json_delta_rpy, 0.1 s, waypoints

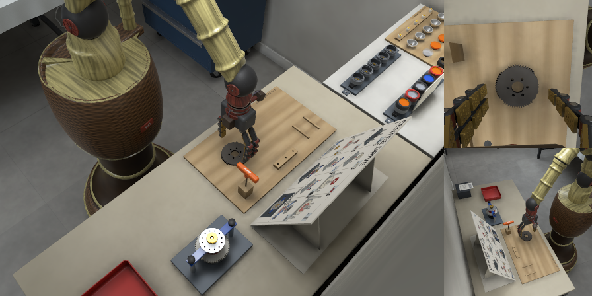R 536 63 63, 0 0 -100, -99 15 0, 101. Base. Camera 908 -507 1039, -34 45 -83, 79 61 1

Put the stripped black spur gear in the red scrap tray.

{"arm": {"position": {"x": -0.5, "y": -0.2, "z": -23.9}, "rotation": {"roll": 0.1, "pitch": -0.2, "yaw": -0.3}}, "base": {"forward": 0.4, "left": -0.8, "turn_left": 0.0}}
